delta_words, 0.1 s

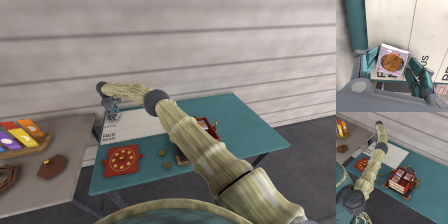R -412 658 716, 1 100 0, 1 0 -100, 78. Base. Head -10 41. Camera 694, 0 66 75, 100 0 0

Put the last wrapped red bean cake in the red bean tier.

R down 3 tipaway 0 B500500500 E501500
